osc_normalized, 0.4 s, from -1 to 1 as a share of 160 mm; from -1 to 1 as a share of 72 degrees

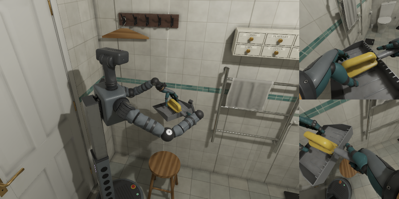R 488 -198 1051, -45 60 -67, 89 25 -37, 0, tips 64 96 80, 22 41 80, 5 38 65, -10 38 59, -24 37 54. L 517 -24 1104, -2 -38 -92, -100 2 1, 87, tips 15 4 124, 21 -98 126, 4 -98 126, -12 -98 122, -28 -98 106. Camera -278 -1067 1939, 42 74 -52, 87 -50 -1

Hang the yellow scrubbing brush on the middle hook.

[0.000, 0.000, 0.000, 0.000, 0.000, 0.000, 1.00, 0.000, 0.000, 0.000, 0.000, 0.000, 0.000, 0.000, 0.000, 0.000, 0.000, 0.000, 0.000, 0.000, 0.000, 0.000, -0.004, -0.028, -0.066, 0.000, 0.000, 0.000, -0.82, 0.000, 0.000, 0.000, 0.000, 0.000, 0.000, 0.000, 0.000, 0.000, 0.000, 0.000, 0.000, 0.000, 0.000, 0.000]
